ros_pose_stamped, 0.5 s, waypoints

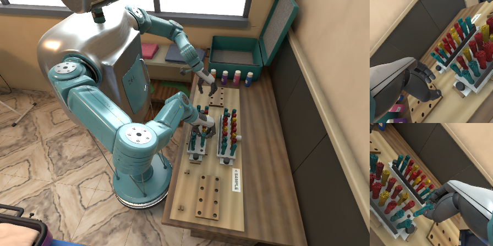R 437 -113 972, 0 0 -100, 98 22 0, 12, tips 16 32 124, 22 60 125, 3 59 125. L 418 191 955, 0 0 -100, -98 20 0, 31, tips 15 -23 124, 21 -70 125, 4 -70 125. Base. Camera 454 -644 1628, -12 66 -74, 98 17 -1
right_pose: {position: {x: 0.4368, y: -0.1129, z: 0.9720}, orientation: {x: 0.624, y: 0.781, z: 0.000, w: 0.002}}
right_gripper: {position: 0.0121}
right_thumb: {thumb_x: 0.0158, thumb_y: 0.0320, thumb_z: 0.1236}
right_index: {index_x: 0.0216, index_y: 0.0595, index_z: 0.1252}
right_middle: {middle_x: 0.0033, middle_y: 0.0588, middle_z: 0.1252}
left_pose: {position: {x: 0.4182, y: 0.1913, z: 0.9546}, orientation: {x: -0.633, y: 0.774, z: 0.000, w: 0.001}}
left_gripper: {position: 0.0314}
left_thumb: {thumb_x: 0.0153, thumb_y: -0.0234, thumb_z: 0.1242}
left_index: {index_x: 0.0214, index_y: -0.0698, index_z: 0.1252}
left_middle: {middle_x: 0.0036, middle_y: -0.0698, middle_z: 0.1254}
base: {forward: 0.0000, left: 0.0000, turn_left: 0.000}

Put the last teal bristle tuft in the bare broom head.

right_pose: {position: {x: 0.4364, y: -0.1066, z: 0.9435}, orientation: {x: 0.624, y: 0.781, z: 0.001, w: 0.002}}
right_gripper: {position: 0.0006}
right_thumb: {thumb_x: 0.0158, thumb_y: 0.0430, thumb_z: 0.1206}
right_index: {index_x: 0.0206, index_y: 0.0515, index_z: 0.1222}
right_middle: {middle_x: 0.0043, middle_y: 0.0538, middle_z: 0.1232}
left_pose: {position: {x: 0.4182, y: 0.1911, z: 0.9548}, orientation: {x: -0.632, y: 0.775, z: 0.000, w: 0.000}}
left_gripper: {position: 0.0315}
left_thumb: {thumb_x: 0.0155, thumb_y: -0.0233, thumb_z: 0.1243}
left_index: {index_x: 0.0213, index_y: -0.0694, index_z: 0.1252}
left_middle: {middle_x: 0.0037, middle_y: -0.0691, middle_z: 0.1253}
base: {forward: 0.0000, left: 0.0001, turn_left: 0.000}
